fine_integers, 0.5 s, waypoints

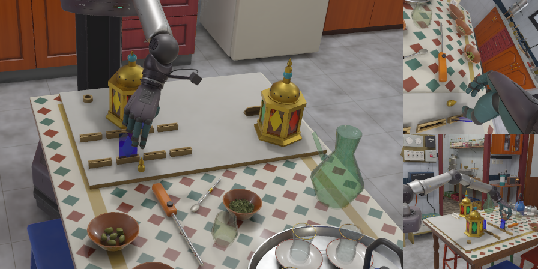R 796 193 114, -4 -14 -99, 96 -27 0, 28, tips 15 26 124, 24 68 125, 7 69 125, -10 40 66, -21 39 60. Camera 2153 218 1039, -83 8 -55, 4 100 8
79617,19325,11443,24328,18395,-1809,2764,1517,2569,12391,2376,6817,12537,657,6851,12502,-986,4034,6610,-2131,3892,5982

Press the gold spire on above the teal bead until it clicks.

79871,19316,8556,24199,18528,-1781,2788,1527,2536,12398,2372,6810,12538,655,6868,12508,-987,4033,6614,-2109,3895,5994
